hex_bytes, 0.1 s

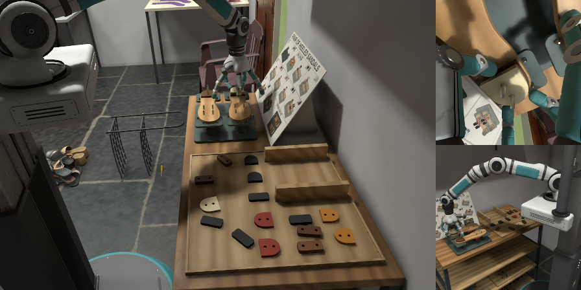R 53 556 1187, 0 100 0, -10 0 99, 56, tips 0 -36 138, 93 -30 143, 22 29 137, -22 29 137, -93 -30 143. Base. Camera 1442, -2 56 83, 100 4 0

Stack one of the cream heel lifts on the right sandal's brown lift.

7FF7FF7EE800800800A49800800800800800800800800800800800800800800800800800800
